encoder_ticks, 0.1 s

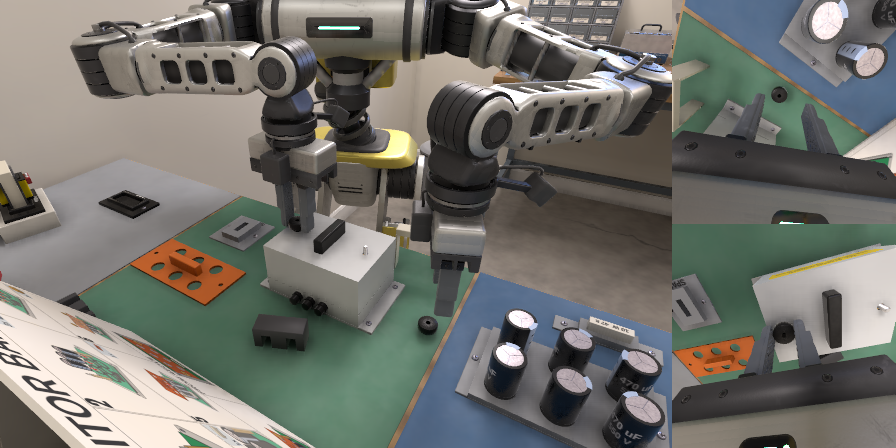R joints 86 16 -87 98 -94 93 -78, 400 0 102, 1 0 -100, 33 94 0, 25. L joints 74 42 -73 93 -102 96 141, 482 208 78, 0 0 -100, 100 5 0, 46. Torso joints 387. Base. Camera 863 171 408, -82 -20 -54, -22 97 -2
3021,2225,1063,3166,976,3105,1161,25,2890,2528,1212,3104,889,3141,3653,46,387,0,0,2048

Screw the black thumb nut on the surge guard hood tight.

3015,2226,1070,3166,972,3113,1475,0,2890,2528,1212,3105,889,3141,3654,46,387,0,0,2048
